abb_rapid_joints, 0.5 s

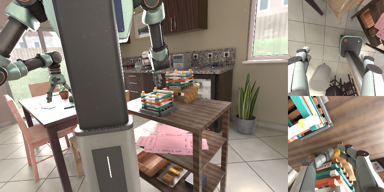R joints 23 10 80 2 -104 -22, 529 -335 146, -3 -12 -99, 94 32 -7, 10, tips 0 -13 145, 12 11 146, -12 15 146. L joints -29 35 138 31 -102 116, 261 300 180, 0 0 -100, 0 -100 0, 126, tips 0 75 145, 12 -74 147, -12 -74 147. Torso joints 889. Base. Camera -673 -115 385, 96 -7 -26, -10 -99 -9
T_ROB_R: MoveAbsJ [22.6,9.9,80.0,2.2,-103.9,-22.4], vmax, fine, tool0;
T_ROB_R: g_MoveTo 9.6;
T_ROB_R: Set_thumb [0.0,-13.5,144.9];
T_ROB_R: Set_index [11.5,11.3,145.6];
T_ROB_R: Set_middle [-11.5,15.1,146.3];
T_ROB_L: MoveAbsJ [-28.7,35.1,137.8,31.1,-102.2,116.0], vmax, fine, tool0;
T_ROB_L: g_MoveTo 126.1;
T_ROB_L: Set_thumb [0.0,75.1,145.4];
T_ROB_L: Set_index [11.5,-74.1,146.5];
T_ROB_L: Set_middle [-11.5,-74.1,146.5];
Set_torso [889.5];
Set_base [0.0,0.0,0.0];

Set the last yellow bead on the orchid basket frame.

T_ROB_R: MoveAbsJ [4.9,19.6,103.5,14.8,-109.4,10.8], vmax, fine, tool0;
T_ROB_R: g_MoveTo 0.0;
T_ROB_R: Set_thumb [0.0,-11.5,143.4];
T_ROB_R: Set_index [11.5,11.2,145.7];
T_ROB_R: Set_middle [-11.5,12.2,144.9];
T_ROB_L: MoveAbsJ [-28.6,35.0,137.8,31.0,-102.3,115.9], vmax, fine, tool0;
Set_base [-0.1,0.0,0.0];
